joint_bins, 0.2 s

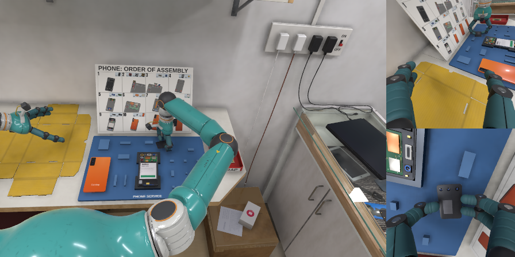R joints 95 67 -64 81 89 -90 25, 589 -288 12, 1 1 -100, 98 19 2, 35, tips 0 -28 130, 12 25 130, -12 25 130. L joints 90 84 -60 110 -65 32 -125, 580 127 154, 43 -75 -50, -90 -40 -18, 126, tips 0 75 145, 12 -74 147, -12 -74 147. Torso joints 404. Base. Camera -247 -166 849, 73 -21 -65, -19 -98 11

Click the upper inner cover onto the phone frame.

131 129 130 128 130 124 128 41 128 128 128 128 128 128 128 128 128 128 128 128 128 128 128 128 255 128 128 128 128 128 128 128 128 128 128 128 128 128
